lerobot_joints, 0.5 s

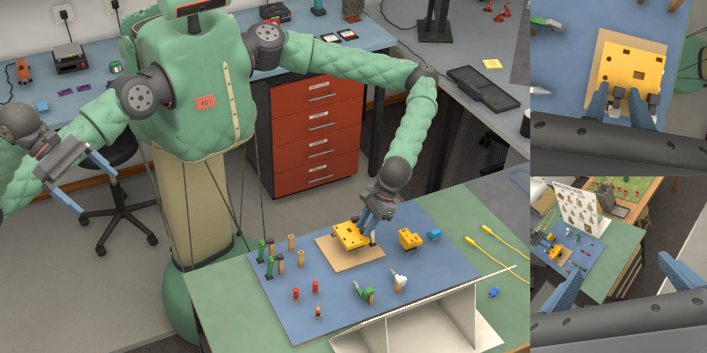R joints 25 73 25 118 -81 94 5, 576 -551 550, 63 38 -67, 47 -88 -6, 110. L joints 70 51 -78 111 -85 73 -48, 698 145 102, -10 -41 -91, -97 24 0, 30. Torso joints 703. Base. Camera 1599 -787 1395, -64 42 -65, 58 81 -4
{"right_j1.pos": 24.6, "right_j2.pos": 73.2, "right_j3.pos": 25.4, "right_j4.pos": 118.2, "right_j5.pos": -80.7, "right_j6.pos": 93.5, "right_j7.pos": 5.5, "right_grip.pos": 100, "left_j1.pos": 70.2, "left_j2.pos": 51.1, "left_j3.pos": -78.1, "left_j4.pos": 111.0, "left_j5.pos": -84.9, "left_j6.pos": 73.2, "left_j7.pos": -47.7, "left_grip.pos": 27, "t1.pos": 703.3, "forward.pos": 0.0, "left.pos": 0.0, "turn_left.pos": 0.0}

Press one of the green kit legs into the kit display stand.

{"right_j1.pos": 24.5, "right_j2.pos": 73.1, "right_j3.pos": 25.4, "right_j4.pos": 118.1, "right_j5.pos": -80.7, "right_j6.pos": 93.6, "right_j7.pos": 5.5, "right_grip.pos": 100, "left_j1.pos": 72.4, "left_j2.pos": 50.7, "left_j3.pos": -78.3, "left_j4.pos": 112.7, "left_j5.pos": -83.8, "left_j6.pos": 73.9, "left_j7.pos": -45.2, "left_grip.pos": 27, "t1.pos": 702.9, "forward.pos": 0.0, "left.pos": 0.0, "turn_left.pos": 0.0}
